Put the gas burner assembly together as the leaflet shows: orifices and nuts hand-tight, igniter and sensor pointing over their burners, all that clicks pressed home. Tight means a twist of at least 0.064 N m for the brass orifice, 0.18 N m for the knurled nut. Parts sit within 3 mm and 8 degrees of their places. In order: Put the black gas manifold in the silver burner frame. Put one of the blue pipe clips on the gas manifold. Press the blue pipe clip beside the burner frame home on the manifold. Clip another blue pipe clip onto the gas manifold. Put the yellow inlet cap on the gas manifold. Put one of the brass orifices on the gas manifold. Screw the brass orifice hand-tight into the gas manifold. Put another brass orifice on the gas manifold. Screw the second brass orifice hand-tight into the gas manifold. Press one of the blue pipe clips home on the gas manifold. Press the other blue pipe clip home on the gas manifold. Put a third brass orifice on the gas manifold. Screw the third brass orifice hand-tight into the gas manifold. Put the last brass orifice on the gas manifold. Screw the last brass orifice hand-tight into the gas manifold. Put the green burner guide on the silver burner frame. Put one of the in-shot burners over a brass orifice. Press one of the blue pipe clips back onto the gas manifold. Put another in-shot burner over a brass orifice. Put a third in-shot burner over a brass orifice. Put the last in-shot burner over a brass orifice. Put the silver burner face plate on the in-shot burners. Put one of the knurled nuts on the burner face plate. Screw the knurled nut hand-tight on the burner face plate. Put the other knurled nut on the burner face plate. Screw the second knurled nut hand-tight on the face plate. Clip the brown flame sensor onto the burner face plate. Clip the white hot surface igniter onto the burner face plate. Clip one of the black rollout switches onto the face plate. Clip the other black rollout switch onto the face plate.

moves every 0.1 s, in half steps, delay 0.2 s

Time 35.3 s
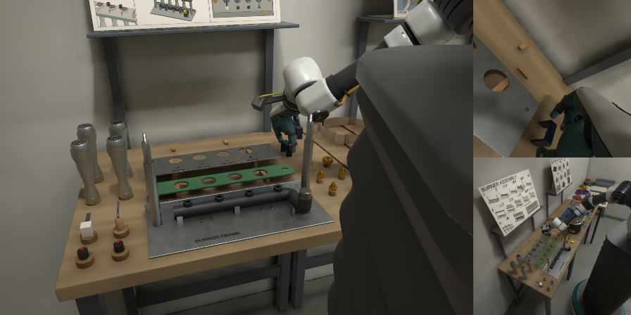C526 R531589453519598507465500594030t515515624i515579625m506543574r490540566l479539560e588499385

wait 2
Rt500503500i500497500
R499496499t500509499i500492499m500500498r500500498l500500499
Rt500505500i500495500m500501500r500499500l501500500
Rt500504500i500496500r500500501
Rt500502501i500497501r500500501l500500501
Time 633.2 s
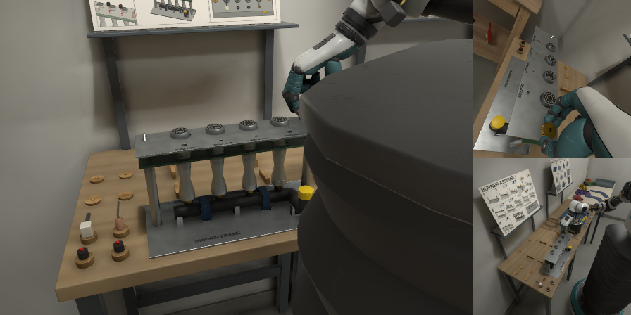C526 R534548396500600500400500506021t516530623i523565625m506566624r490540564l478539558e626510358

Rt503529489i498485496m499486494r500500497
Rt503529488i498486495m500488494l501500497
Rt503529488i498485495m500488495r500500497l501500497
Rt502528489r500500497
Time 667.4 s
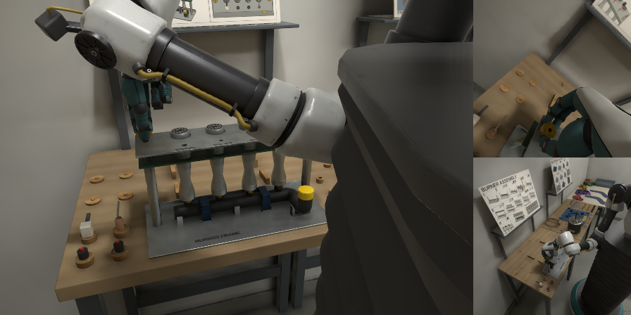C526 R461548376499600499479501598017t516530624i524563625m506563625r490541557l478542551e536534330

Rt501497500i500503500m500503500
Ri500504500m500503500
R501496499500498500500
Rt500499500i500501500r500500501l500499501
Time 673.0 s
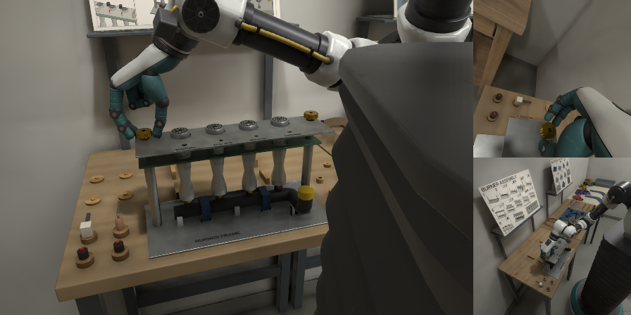C526 R461548376500600501400500505027t515526624i524568625m506568626r490541563l478540557e561522373

R499496499497392500500r500499501
R497496497497390500500r500499501
R497496497497386500500
R497494497497382500500l501499501
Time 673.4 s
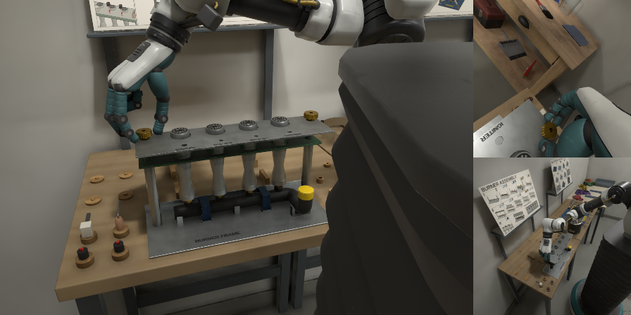C526 R461548376501600501422501437027t515526624i524568625m506568626r490541565l478540559e557509389

R498494496499392499500t500505500i500496500m500495500
R498494496499432499500
R500496497500488500500t500505500i500495500m500494500
R503496500500552500500t499500500i500495500
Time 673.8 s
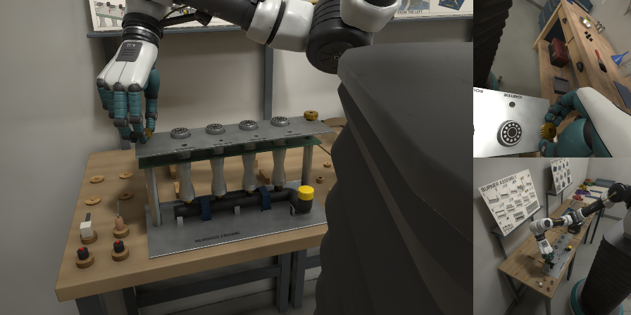C526 R461548377500600500477500403027t515526624i523568625m506568626r490540566l479539559e537513382

R504498498501594499500t499506499i500498500m500498499
R504498498500612500500t501513496i499496498m500495497r500500497l500500498
R501498499500614500500t503520494i499493497m500491496l501500497
R500496497500610503500r500500497
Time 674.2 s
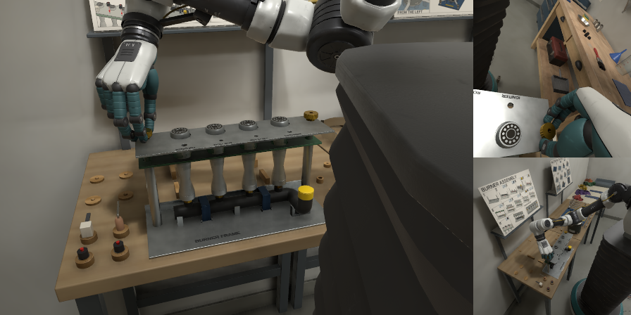C526 R461548376501600500466501406020t514528625i524563626m506563626r490540566l479539560e543512385

R500496494501610501500t503516495i499492498m499490496r500500497l501501497
R500496494501608501500r500500497
R500496494500608503500t503516495r500500497l500500498
R498496496500608503500r500500497l500500498
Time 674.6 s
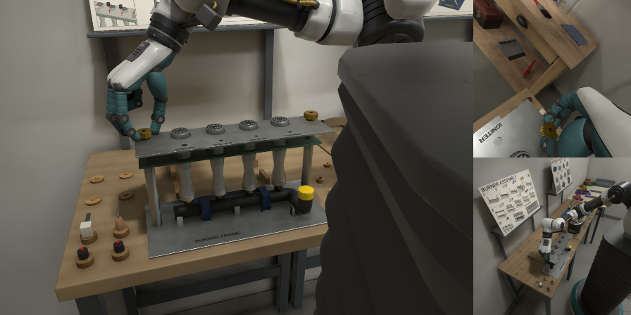C526 R461548377501600500412501453018t515531624i524564625m506563625r490540562l479539556e560510388

R498496496501610501500
R497496497501614499500i498492497r500501497l500501498
R498496496501616499500
R500496497501618499500
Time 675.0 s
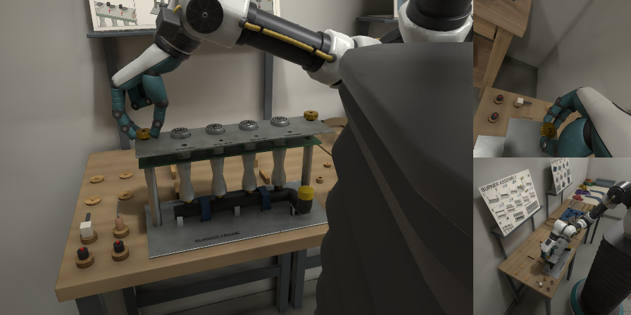C526 R461548376499600500403499523017t515530624i524563625m505562625r490540559l479540553e560527366

R500496497501620499500r499501499l500501499
R499496499500622497500
R497496497500624497500
R498496496503614497500t501512497i499494499m500494498
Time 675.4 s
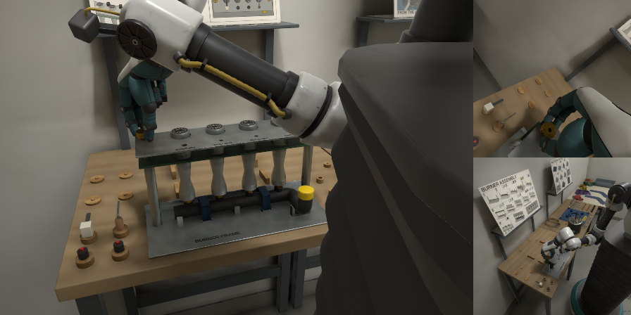C526 R461548376499600499446500584017t516530624i523563625m505562625r490541557l479541552e544535336

R500496497503574497500t500504499i500499500m500498500
R500496497501530499500t500499500i500502500m500501500
Rt501497500i500504500m500503500
Rt501497500i500504500m500504500
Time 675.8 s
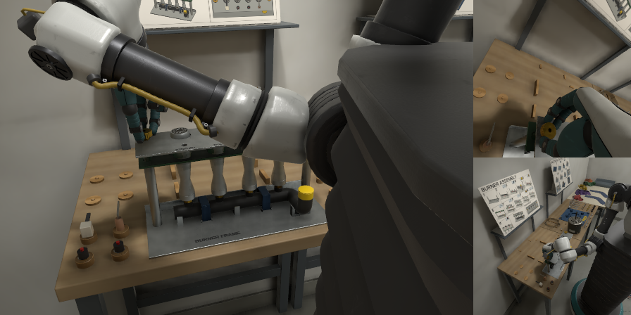C526 R461548376500600500514500599018t516530624i523564625m505562626r490542556l478541551e528531329

Ri500502500m500503500
Rm500503500r500500502l500499501
R500496497500498500500t499499500m501502500r500500504l501498503
R500496497500470500500r500499503l501498506
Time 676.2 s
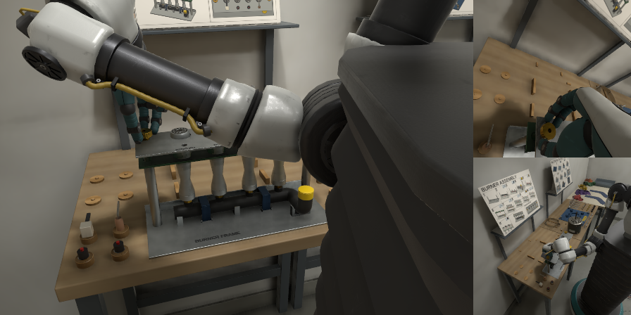C526 R461548376500600500516500599026t516526624i523568625m505566626r490542556l478541551e527531329

R501498499500428500500i500501500r500499506
R503498497500392500500l500500502
R504496498500380500500r500499504l500500502
R503496500501378501500r500500502
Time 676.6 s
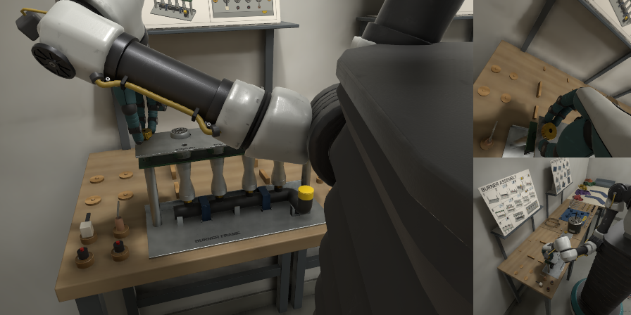C526 R461548376500600500504500600027t515525624i523568625m506568626r490541560l479539556e532532329

R501496499501380501500r500500502l500500502
R500496497499384501500
R498496496499386501500
R500496497499386501500
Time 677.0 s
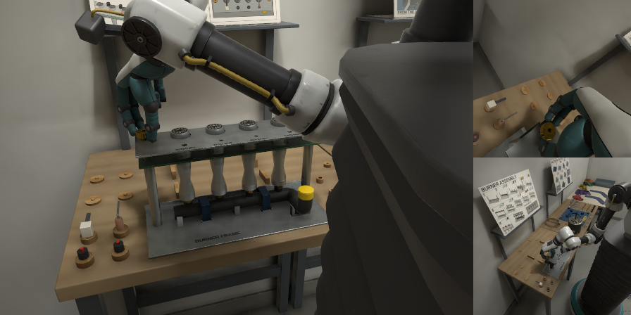C526 R461548376501600501425500566028t515525624i523568625m506568626r490540565l478539559e550534344

R501496496497388500500
R501496496499390499500
R498498496499392499500
R496496499497394500500
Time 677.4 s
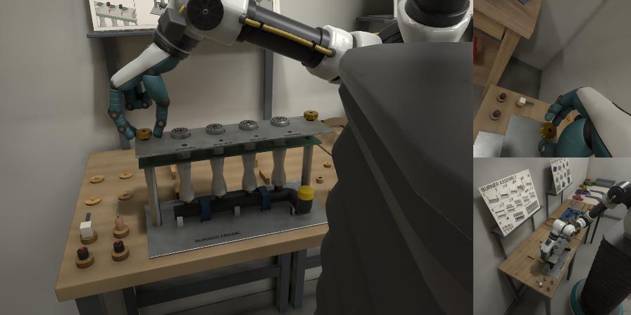C526 R461548376500600501400500496028t515525624i523568625m506568626r490540566l478539559e562520376

R497496500497392500500
R497494500497390500500
R499496499497386500500
R497496497499382499500t500502500m500498500
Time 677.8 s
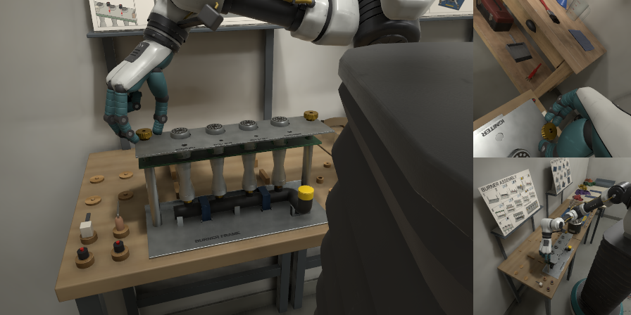C526 R461548376501600501427501432028t515525624i523568625m506568626r490540566l478539559e555509389

R498496496499408499500t500505500i500496501m500494500
R498494496499452499500t500505500
R503496500500516497500t499500500i500495500m500495500
R504496498501572499500t500503499i500498499m500499499
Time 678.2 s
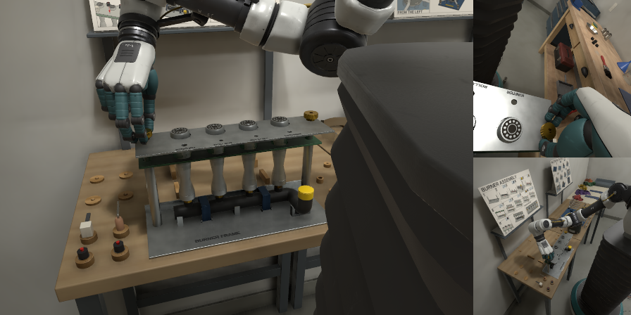C526 R461548376499600500491500400025t515527625i523568625m506566626r490540566l478539559e535514381

R506498500500606500500t500510497i500496498m500497498r500500499l501500499
R504496498500614503500t502516496i499493498m500493497r500500497l501500497
R503496497499612501500t503519495i499492498m500490496
R500496494500610500500t504517495i498491497r500500497l501500497
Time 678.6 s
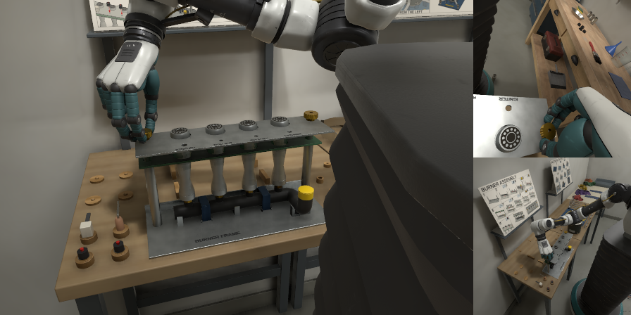C526 R461548376501600501459501409020t514528624i524564625m506564625r490540566l478539559e545511386

R500496494500608500500i498490497m499488495r500500497
R500496494501608501500l501501498
R500496494500608503500m499490496r500500497l500500498
R500496494501610501500
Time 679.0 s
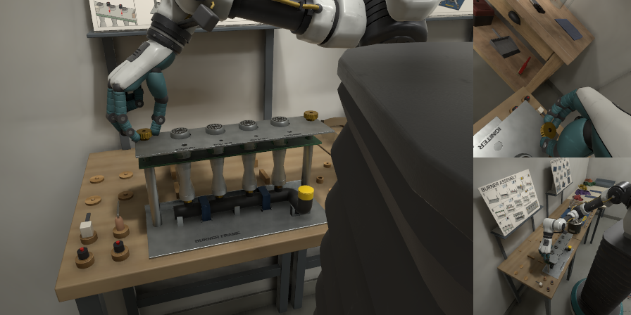C526 R461548377501600500408501460018t515530624i524564625m507563625r490540562l479539555e561511387

R498496496501612501500i499491498r500501497l500500498
R498496496501614499500
R498496496501618499500
R498496496501620499500r500501498l500501499
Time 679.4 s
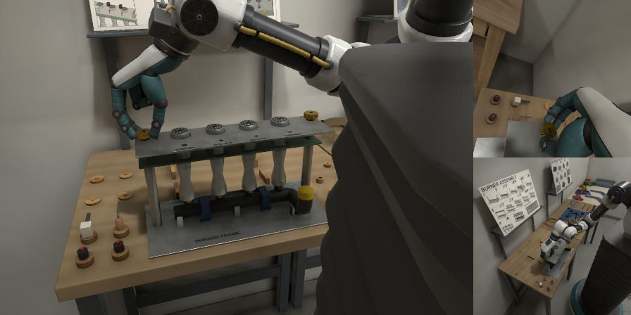C526 R461548376500600500405500530018t516530624i524564625m506562625r490540559l479539553e559528362

R498498496501620499500
R498498496501622499500
R498496496501624499500r499501499l500501499
R498496496501600499500t501509498i499496499m500495498r500501500l500501500
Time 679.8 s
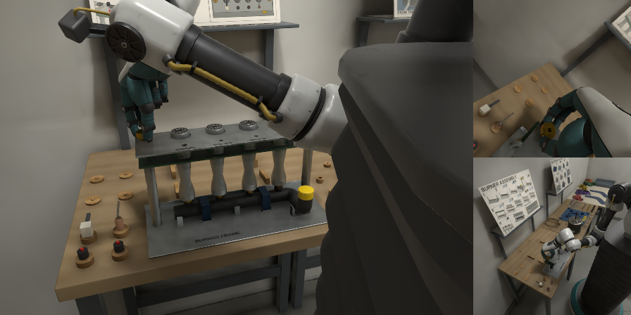C526 R461548376500600499454501589017t516530624i524563626m506562625r490542557l478541552e542535334

Rt500499500i500499500m500499500r500499500l500500501
R500496497501492499500t500498500i500502500m500502500r500499500l500499501
R500496497500434500500t501496500i500504500m500504500
R501498499500396500500i500504500
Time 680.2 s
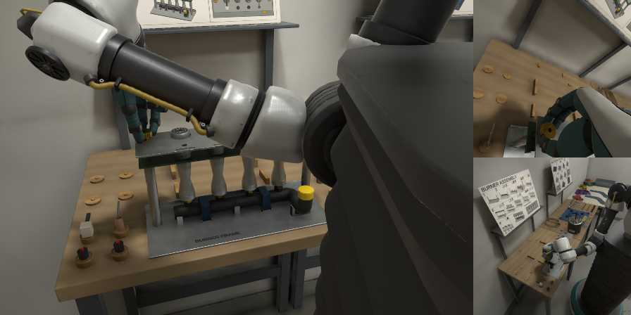C526 R461548376500600500515500599019t515529624i524564626m506563626r490542556l478541551e528531329

R503496497500380500500t500498500
R504496498500378500500i500502500m500502500r500500502l501500501
R501496499501380501500l501499504
R500496500501382501500t499500500r500499506l501499503
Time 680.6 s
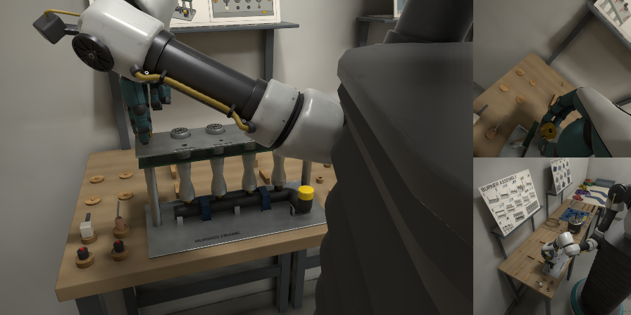C526 R461548376500600500459500591027t516526624i524568626m506567626r490541556l478540552e540534333

R500496497500386500500m501500500r500499504
R500496497499386499500i500499500l501499503
R500498494497388500500r500500502
R500498497497390500500r500500502l500500502
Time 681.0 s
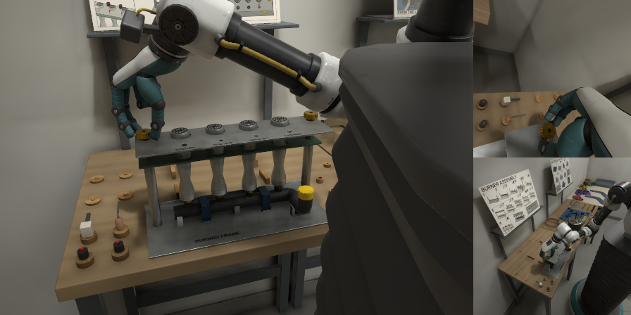C526 R461548377500600501407500535028t515525624i524569626m506568626r490540562l479539555e557530358

R500498497497392500500r500500502l500500502
R497496500497394500500r500500502
R497496500497392500500r500500502
R497496500499390499500
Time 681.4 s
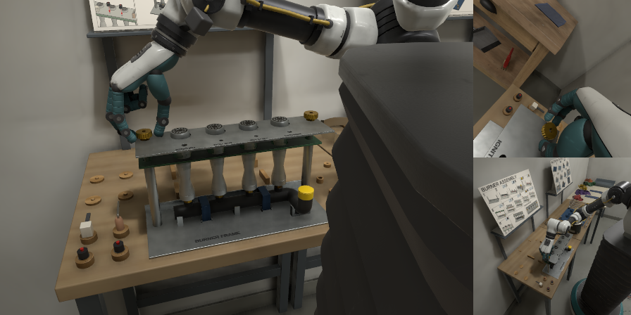C526 R461548376500600501407501463027t515525624i524568626m507568626r490540564l479539558e561512386

R499494499499386499500
R497496497499382499500
R498494496499404499500t500505500i500493500m500494500
R498494496499446499500
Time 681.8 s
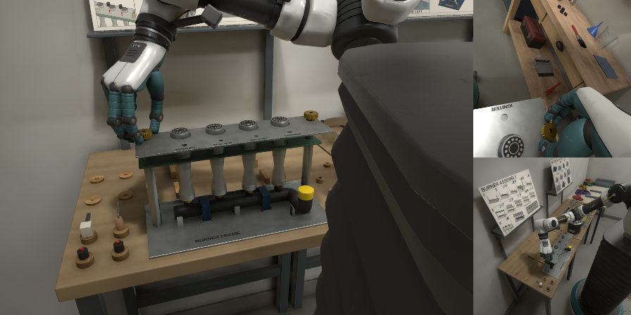C526 R461548376500600501456501410027t515525624i524568626m507568626r490540566l479539559e546511387

R503496500500510497500t500501500m500494500
R504498501501568499500t500505499i499498499m500499499
R506498500501604499500t500512497i499495498m499497498r500501498l500501498
R504498498500614500500t502517495i498492497m499494497r500500497l501500497
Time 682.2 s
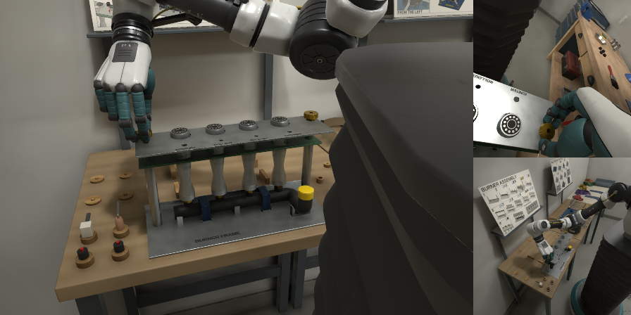C526 R460548376500600500493500400021t515527625i524563626m507562626r490540566l479539559e534514381

R503498497499612501500t503517494i498490496m499492496r500500497l501501497
R500496497499610501500t504517495i498489497m500490496r500500497l501501497
R500496494501608501500r500500497
R500496494501608501500r500500497l500500498
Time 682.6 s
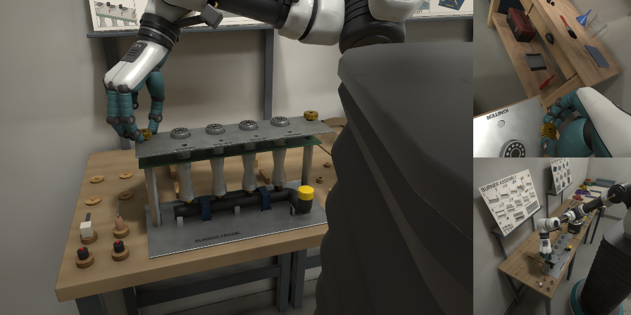C526 R461548376501600501436501423018t514530624i524563626m506563625r490540563l479539557e554509389

R500496494501608501500r500500497l500500498
R500496497500610500500
R500496497500612500500r500501498l500501498
R500498497501614501500
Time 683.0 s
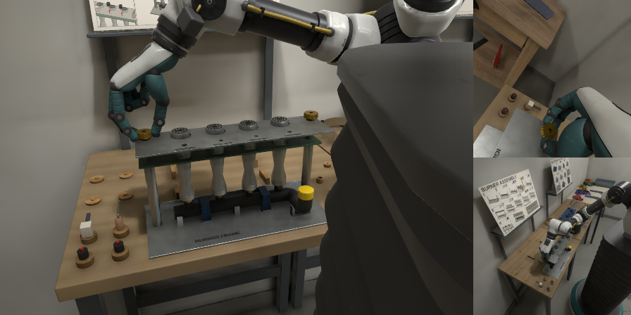C526 R461548376500600500400500492017t514530624i524562626m506563625r490540559l479540553e563518378

R500498497503616500500
R500496497501620499500t503518495m500492497r499501499l500501499
R500496497500622497500
R498498496500624497500
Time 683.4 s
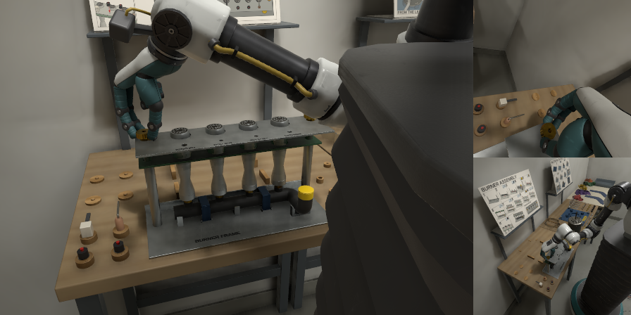C526 R461548376499600500421499562017t515530624i524562626m506562625r491541558l479541552e552534346

R498498496501624499500i498489496r500501499
R498496496503602497500t502510497i499494498m500495498
R500496497501558499500t500501500i500499500m500499500r500499500
Rt500498500i500502500m500502500r500499501
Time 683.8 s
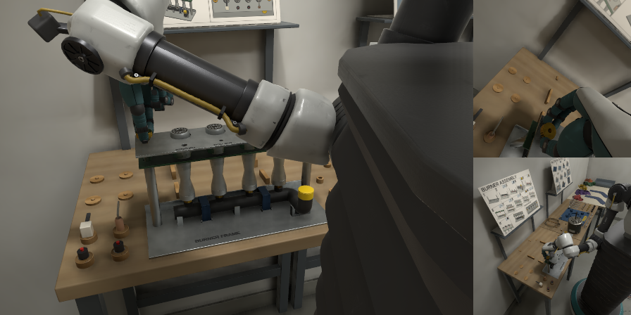C526 R461548376499600499491501600017t515530624i524562626m506562625r490542557l478542551e533533329

R501496496500502500500t501496500i500504500m500504500
Rt501496500i500505500m500504500
hold
Rt500499500i500503500r500500502l500499502
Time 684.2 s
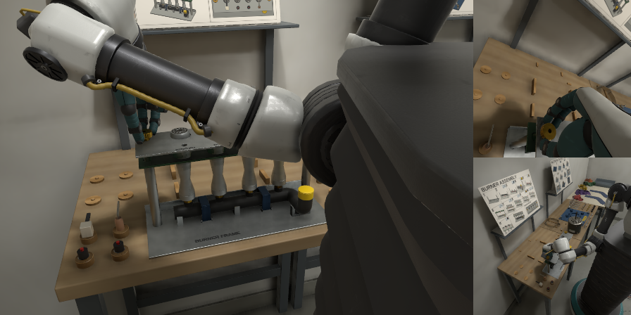C526 R461548376500600500516500599023t514527624i524565626m506565625r490541557l478542551e528531329

R500498497500496500500t500501500m500501500r500498503l500499503
R500498497500460500500r500499506l501497504
R501498499500416500500i500500499l501499505
R504498498501386499500i500499500l500500503
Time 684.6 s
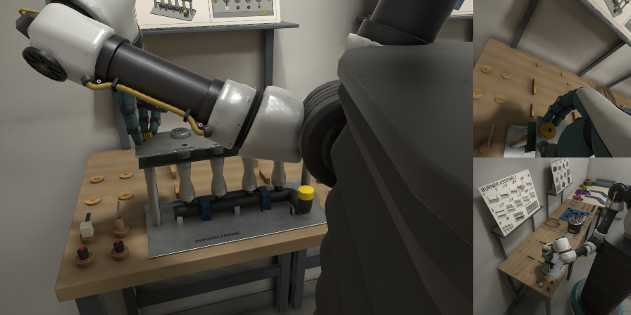C526 R461548376500600500515500599029t515524624i524569626m507568625r490541559l478541553e528531328

R504496498500378500500r500500502l500500503
R501496499500378500500r500500502
R501494499500380500500r500500502
R500496497501382501500l500500501
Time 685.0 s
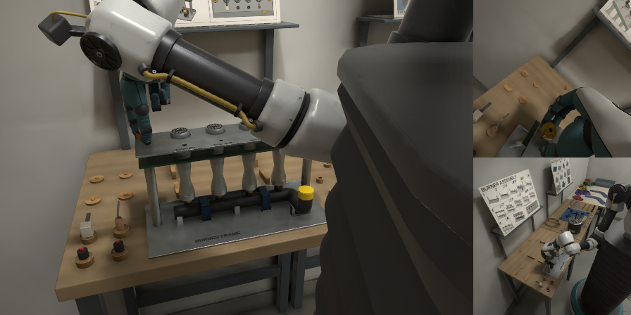C526 R461548376501600500452500588028t515525624i524568626m507568625r490540564l478540557e542535334

R500496497499386501500r500500501
R501498496497388500500
R501496496497388500500
R500496497497390500500
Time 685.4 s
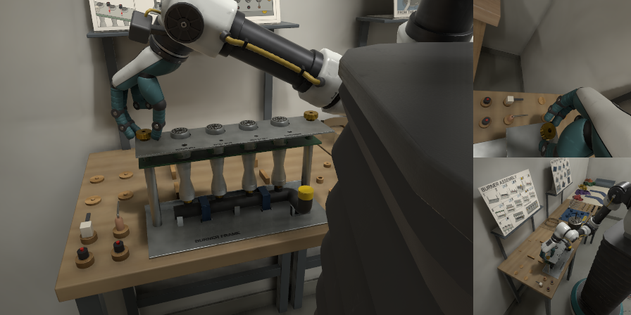C526 R461548376501600501404500528028t515525624i524568626m507568625r490540566l478539559e558529361

R499496499497392500500
R496496499497394500500
R496496499497392500500
R497496497497388500500
